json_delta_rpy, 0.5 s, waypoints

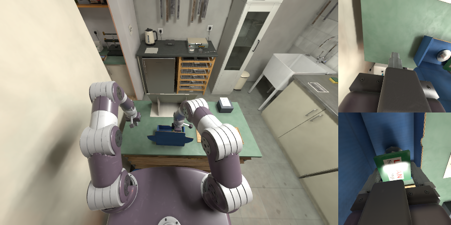R 466 -65 968, 0 0 -100, 100 -5 0, 83. L 496 244 1052, 7 0 -100, -1 -100 0, 0. Base. Head 0 52. Camera 20 1 1793, 62 0 -79, 0 -100 0

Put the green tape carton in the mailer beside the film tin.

{"right": {"position": {"x": 4.7, "y": 85.8, "z": -56.2}, "rotation": {"roll": 0.0, "pitch": -0.3, "yaw": -0.6}, "grip": 0.78}, "left": {"position": {"x": 0.1, "y": 0.9, "z": -0.2}}, "base": {"forward": 0.0, "left": 0.2, "turn_left": 0.0}}
